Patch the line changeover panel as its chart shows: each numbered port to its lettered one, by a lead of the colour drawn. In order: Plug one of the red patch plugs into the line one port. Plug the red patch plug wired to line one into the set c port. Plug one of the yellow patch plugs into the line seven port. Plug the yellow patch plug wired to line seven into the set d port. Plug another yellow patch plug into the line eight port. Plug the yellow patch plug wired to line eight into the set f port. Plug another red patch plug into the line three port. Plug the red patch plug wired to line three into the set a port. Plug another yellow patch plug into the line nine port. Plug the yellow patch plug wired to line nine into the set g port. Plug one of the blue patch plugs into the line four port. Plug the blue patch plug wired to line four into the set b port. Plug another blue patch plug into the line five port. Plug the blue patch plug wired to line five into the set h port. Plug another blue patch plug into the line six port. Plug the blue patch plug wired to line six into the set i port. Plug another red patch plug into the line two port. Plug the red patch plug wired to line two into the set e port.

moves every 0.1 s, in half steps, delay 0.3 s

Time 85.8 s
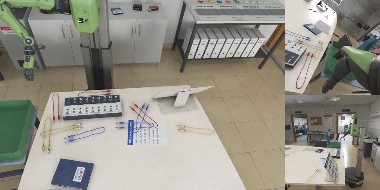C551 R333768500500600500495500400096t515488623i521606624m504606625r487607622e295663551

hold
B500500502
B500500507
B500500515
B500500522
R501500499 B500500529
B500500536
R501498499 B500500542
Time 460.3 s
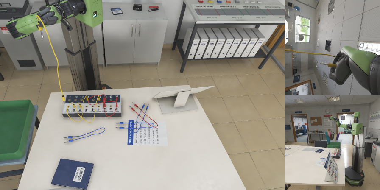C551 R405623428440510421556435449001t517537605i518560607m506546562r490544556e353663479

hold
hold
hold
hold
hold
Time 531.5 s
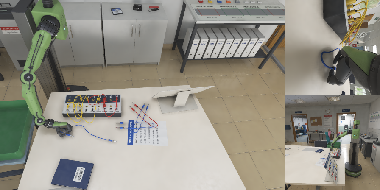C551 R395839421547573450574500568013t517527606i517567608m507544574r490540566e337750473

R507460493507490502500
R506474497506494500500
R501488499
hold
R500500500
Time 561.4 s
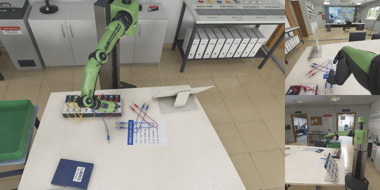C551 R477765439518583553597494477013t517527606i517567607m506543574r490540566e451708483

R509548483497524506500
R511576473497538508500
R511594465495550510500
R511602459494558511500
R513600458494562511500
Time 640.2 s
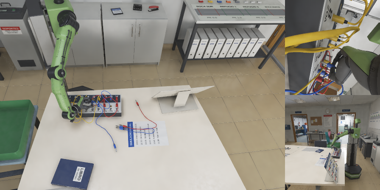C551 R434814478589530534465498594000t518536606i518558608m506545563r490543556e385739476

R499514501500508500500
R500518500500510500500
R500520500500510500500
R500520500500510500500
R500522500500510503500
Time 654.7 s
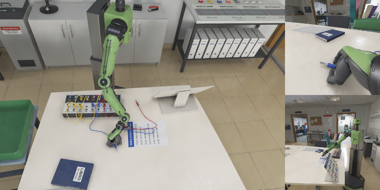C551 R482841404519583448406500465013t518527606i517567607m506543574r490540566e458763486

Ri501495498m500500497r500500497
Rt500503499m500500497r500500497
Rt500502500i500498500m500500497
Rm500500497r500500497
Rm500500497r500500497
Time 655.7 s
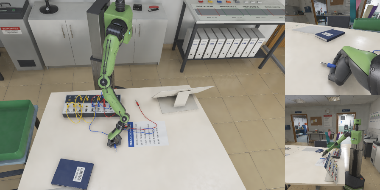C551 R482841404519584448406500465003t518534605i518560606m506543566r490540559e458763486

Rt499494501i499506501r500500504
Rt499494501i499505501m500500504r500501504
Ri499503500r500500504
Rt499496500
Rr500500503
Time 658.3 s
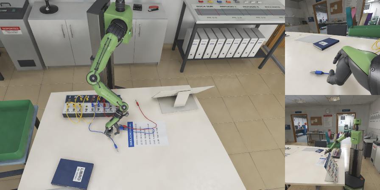C551 R477828417518578440408492462013t517527606i517567608m506544574r490540566e439754485

R512520472504496499500
R509516478504500499500
R508512482
R508512485503500497500
R506514486503500497500
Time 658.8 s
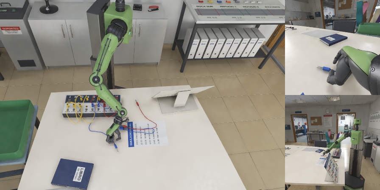C551 R481835408524582448412496452013t517527606i517567608m506544574r490540566e445758485

R505516490504500499500
R504516493
R503510497503500500500
hold
hold
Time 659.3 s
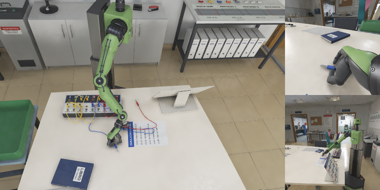C551 R483839404525583450412498453013t517527606i517567608m506544574r490540566e451761486

hold
hold
R500498500
hold
hold
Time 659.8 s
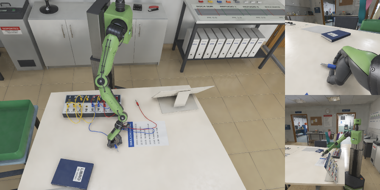C551 R483840403525584451412499452013t517527606i517567608m506544574r490540566e453762486

R500498500
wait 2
Rt500504501i500495500
Ri501495500
Rt500504500i501495500
Rt500503500i501495500
Ri500495500
Rt500502500i500495500
Rt500502500i500494500
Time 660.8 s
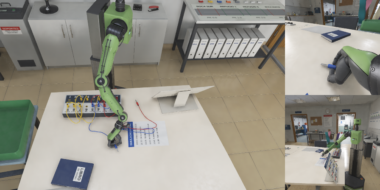C551 R483840403525583451412499452007t517531607i518562608m506544574r490540566e453762486

Ri500499500
Rt500501499i500498498m500500499
Rt501503497i501496496m500500497r500500497
hold
Rt500505497i501494497m500500497r500500497
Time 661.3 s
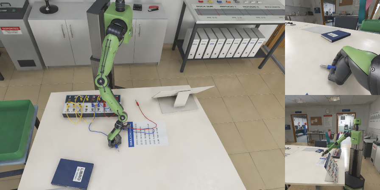C551 R483840403525583451412499453002t517533607i518557609m506544574r490540566e453762486

Rm500500497r500500497
R499502501t500503498i501495498m500500497
R500506500t500502499i501496498m500500497r500500497
R500508500501500499500m500500497r500501498
R500508500m500500499r500501499
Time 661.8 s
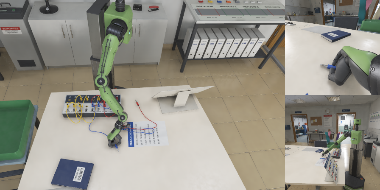C551 R483840403525583451412499452002t518534606i518558608m506544570r490540562e453762486

Ri500495498
Rt499503499m500500499r500501500
Ri501495498r500501499
Rt499504499i501494498m500501498r500501498
Rm500501498r500501498
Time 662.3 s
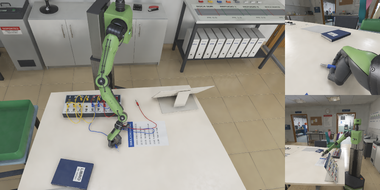C551 R483841403526584451412500452002t519534606i519557608m507544567r490541559e454762486

Rm500501498r500501498
R501502499m500500498
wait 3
Ri501495498
Rt500501499i501498499
Rt500499500i500501500
Rt500498500i500502500
Rt500496501i499503500
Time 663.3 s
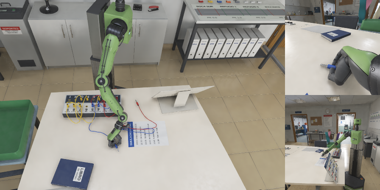C551 R483841403526584451412500453002t518534606i518557608m507545563r490543556e454762486

Rt500496500i499504500
Rt500497500
Rt500501500i500503500m500500501r500500501
Rt500501500i500502500
R499502501m500499505r500498504
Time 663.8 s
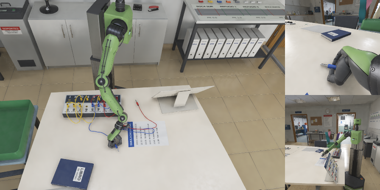C551 R483841403526584452412500452008t518530606i518561608m507545563r490543556e454762486

R499504501m500499507r500499505
R499506501m500499507r500499505
R500506503t499500500r500500502
Rr500500503
Rt499500501i499500501r500499503
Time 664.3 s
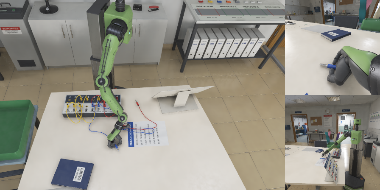C551 R483841403526584452412500452008t518530606i518563607m507544569r490542561e454762486

Rr500499503
R499506501501500499500r500499503
hold
hold
hold
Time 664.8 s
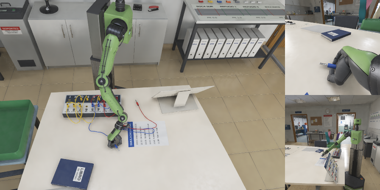C551 R483841403526584452412500452008t518531606i518563608m507543572r490540565e454762486

Rt499504500i500496500m500500502r500500501
Rt499505500
Ri500495500
Ri500500501
Rt499499499i500498499r500501499
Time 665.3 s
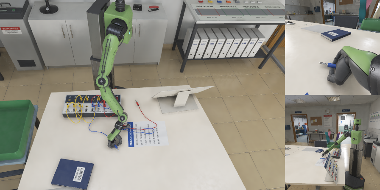C551 R483841403526584452412500452006t518532606i518562608m507543573r490540566e454762486

Rt500502498i501496498m500500498r500501498
Ri501495498m500500497r500500497
Rt500503499m500500497r500500497
R499506501m500500497r500500497
Rt500504499m500500497r500500497
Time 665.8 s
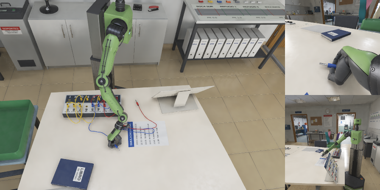C551 R483841403526584452412500453003t518534605i518560607m507543572r490540565e454762486

Rm500500497r500500497
R499504501i500496499m500500497
R499496501m500500497r500501497e496492501
R499484501e499478501
R499464501m500501497r500501497e497464500
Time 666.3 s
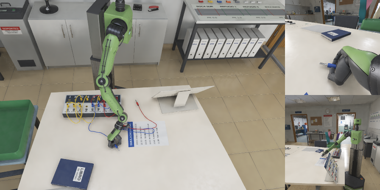C551 R483841403526584452412500452002t519534605i519559607m507543568r490541561e455762486

R499448501t500503499i501497499m500501498r500501498e496454498
R499440501t499502499i500498499m500501500r500501500e492450497
R500442500500500500500m500500503r500500502e492450497
R499450499e496454498
R499456499t500502500m500500503r500499502e500456500
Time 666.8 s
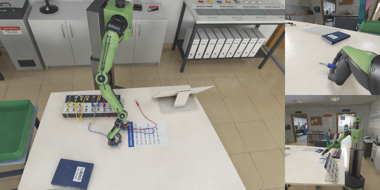C551 R483833403526584452412500452003t518534606i518559608m507544564r489542557e454755486

R500454500e500456500
R501452501e500456500
R500456500e500458500
R499468501e507462502
R499482501e506476503
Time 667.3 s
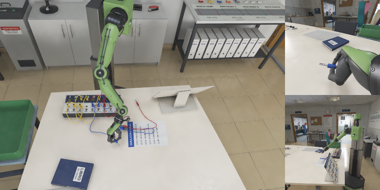C551 R483820403526583451412500452003t517534606i518559608m507544567r490541560e453742486

hold
hold
hold
hold
hold
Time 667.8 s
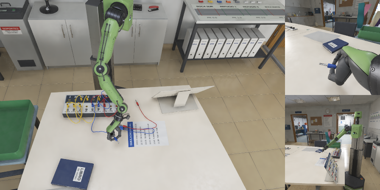C551 R483814403526584452412500452003t517534607i518559608m507544568r490541560e454734487

R501478499496500501500t501505497i501495498
R501458499491500503500t501508496i501492497m500500499
R501454501491500503500t502510495i502491496m500500498r500501498
R501460504493500504500i502491495m500500497r500501497
R503476503i502491495m500500497
Rr500501498
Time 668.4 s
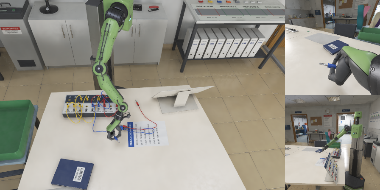C551 R483809403525583450412498452002t518534606i518559608m507544567r490541560e451732485

Rm500501498
hold
hold
B493500500
B481500500
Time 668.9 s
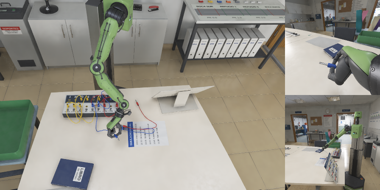C551 R483804403524581447412495453002t519535606i519558608m507545563r489543556e448729484

B468500500
B457500499
B447500499
B441500500
B439500500
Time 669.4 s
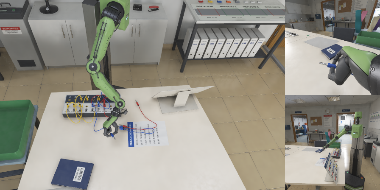C551 R474804405523581447412494453002t519535606i519558608m507545563r489543556e441730486

B439500500
B442500500
B449500500
B458500500
R504500499500500500500 B469500500
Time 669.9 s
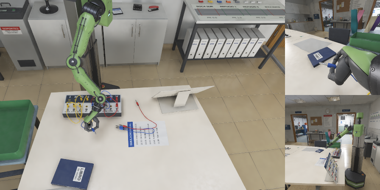C551 R442804413524581447412495453002t519535606i519558608m507545563r489543556e410730493

B482500500
hold
hold
hold
hold
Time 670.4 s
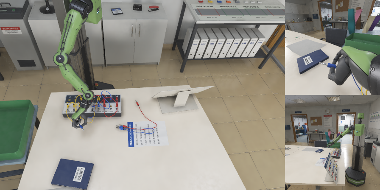C551 R424804418524581447412495453002t519535606i519558608m507545563r489543556e390729498

hold
hold
hold
R501500501
hold
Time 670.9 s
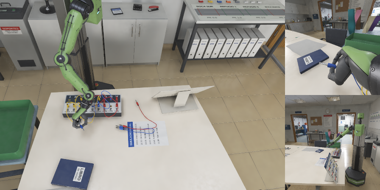C551 R425804417524581447412495453002t519535606i519558608m507545563r489543556e390729498

hold
R500502497503488503500
R502506493505474509500
R500510489508458514500
R502512487509446519500
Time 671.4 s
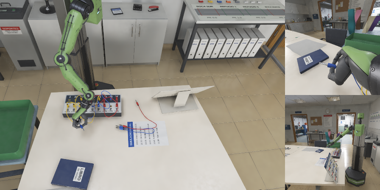C551 R425804417524581447413495452002t519535606i519558608m507545563r489543556e390729498

R500512492509438522500t501510495i502489494
R500510497508436523500t501512494i502487493
R501506501506434524500t501514492i502486491
R500504506503434524500t501513493i501486492r500500499
R498500510502434523500t501514493
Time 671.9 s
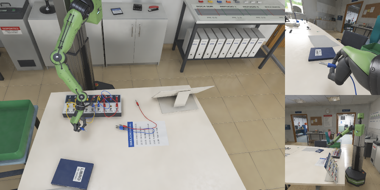C551 R426807416530590467446488417002t519535606i520558608m507545563r489543556e385725497

R498498513501434521500t502513493i503487492
R497496514499432523500t501510496i502490495m500500499
R495494518498432521500t501509496i502491495
R495492521497432520500
R492490524494434520500
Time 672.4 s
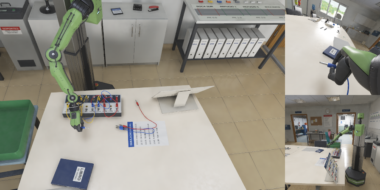C551 R425808418523596487509485402001t519535606i518558608m507545563r489543555e380718494

R494486525491432517500m500500501
R492484527491432514500
R491482528490432512500t501510495i502490494
R491478531488432511500t501512494i502488493
R489476529487432509500t501510495i502490494
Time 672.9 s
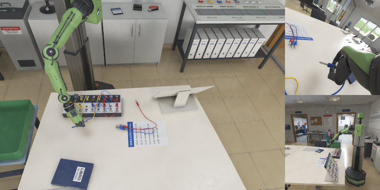C551 R423806425511599492569486429002t519535606i519558608m507545562r489543555e377711491

R491476531484432507500t501512494i502488493
R490474534484432504500t501514492i503486491
R488472534483432502500t501516491i502484489
R488472534483432499500t502518490i504483489
R489474538482432495500t502520488i504481487
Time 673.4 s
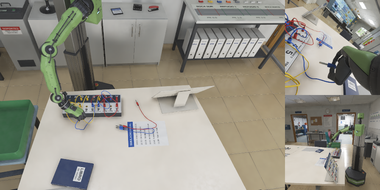C551 R421800432510598485598488487001t519535606i519558608m507545563r489543555e377705489

R487476542482432492500
R482478545481434488500t502519489
R477480552482434484500
R473484559481436480500
R467490570481438474500
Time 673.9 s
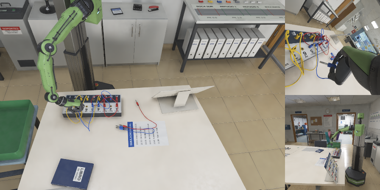C551 R418793442526594478585488551001t519536605i519558607m507545563r489543555e377699486

R459494582483442470500
R465496565488460476500
R483498532495484489500
Rt502517490i504482489
Rt501513493i503486492m500500499
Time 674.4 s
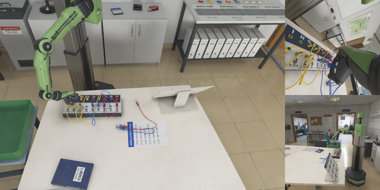C551 R410790460558580485541487590001t519536605i519558607m507545563r489543555e373697488

Rt500509496i502490495r500501499
R500500500500500500500t500508497i502491495
Rt500508496r501500500
Rr500499501
hold
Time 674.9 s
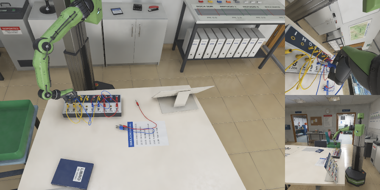C551 R409790463560579487537487592001t519535606i518558608m507545562r489544555e371697489

R497500506500498497500
R488500522497492491500
R479502536495486486500
R476500542492484483500
R474502552491484478500
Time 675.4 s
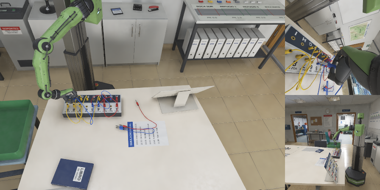C551 R408789464562578487536487592002t519535606i519558608m507545562r489543556e371697489

R466508581485484467500
R464516599480492458500
R475538584480514464500t501511495i502489494m500500501
R488556555485530475500t501509496i502491495
R499556525493530490500i501490494
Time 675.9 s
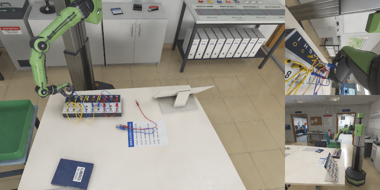C551 R401790480580559489520491598002t519535606i519558608m507545562r489543556e364699495

R504544507499522499500t501512494i501488492
R503524500501512501500t501514493i502486491
R500508500t501515492
Rt501510495i502490494m500500499
Rt501509496i502491495
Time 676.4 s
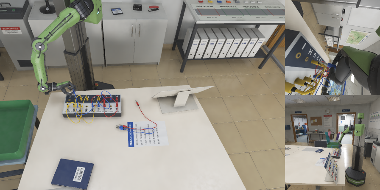C551 R400802490583545467540495592002t519535606i518558607m507545563r489543556e354714512

hold
hold
hold
hold
hold
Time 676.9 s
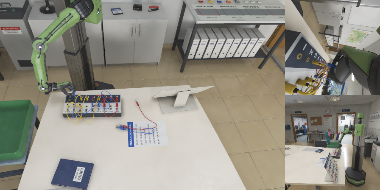C551 R399803490583545466540495591002t519535606i519558607m507545562r489543556e354715513

R499510501497504500500
R497522500496510498500
R496532498494514497500
R494536500493516498500
R497534500496514498500t500510495i501490494m500500501
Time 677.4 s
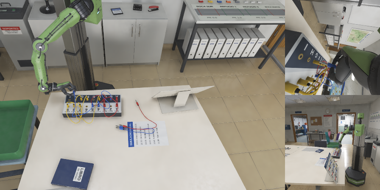C551 R399804489582544464542496591002t519535606i519558607m507545562r489543556e354716514

R500526500499512499500t500509496i501491495
R501514501500506500500
hold
hold
hold
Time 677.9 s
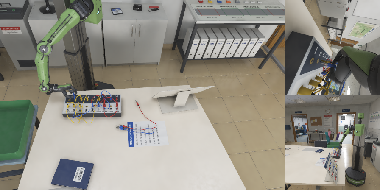C551 R398812489577541452553498585002t519535606i518558607m507545563r489543556e356725520

R497502500499502496500
R496506498499506493500
R497510500500506494500
R500510500500506497500
R501510501499504499500
R501508501t501510495i502490495
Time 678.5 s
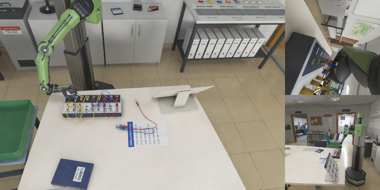C551 R398813489577539450555497583002t519535606i518558607m507545563r489543556e357728522

R497506500500502503500t502512494i502488493
Rt503514493i503486492
Rt504516491i504484490
Rt504518490i504482489
R499502499500500500500t504519489i504481487
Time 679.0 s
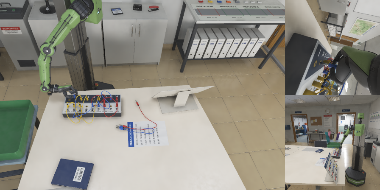C551 R398814489576538448557497582001t517535605i518558607m507545563r489543556e359730523

R499492499500498497500
R497484497500494497500
R500486497t504517491i504482489
Rt503513494i503486492m500500499r500501499
Rt502509496i502490495
